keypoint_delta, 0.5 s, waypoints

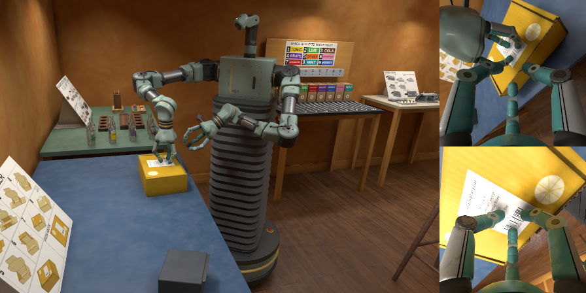R -216 561 1314, -1 100 -1, 94 1 35, 30, tips 0 -23 147, 20 11 147, -20 12 147. L -117 499 1351, -77 57 -29, -4 41 91, 34, tips 0 25 147, 22 -13 147, -22 -12 147. Base. Camera 660, 2 35 94, 100 -5 0

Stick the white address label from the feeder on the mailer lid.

R488447521506500503497500500t500500500i501501500m500500500 L500501500500498496500501504t500500500i500500500m500500500 B500500500
